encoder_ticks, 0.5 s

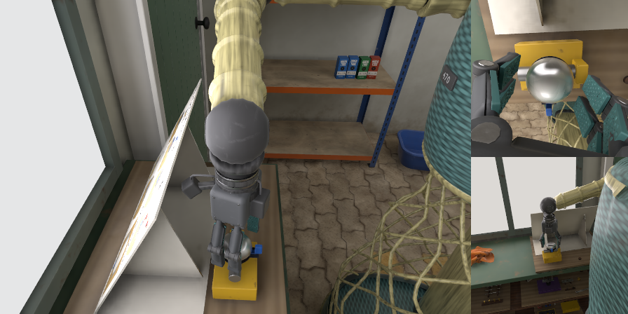R joints 91 1 77 101 89 78 112, 547 268 118, 0 0 -100, -20 -98 0, 79. Torso joints 754. Camera 482 617 580, 15 -78 -61, -98 -19 0
3087,2064,2928,3202,3056,2930,3317,79,754

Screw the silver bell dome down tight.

3157,2061,2928,3273,2994,2939,3314,85,754
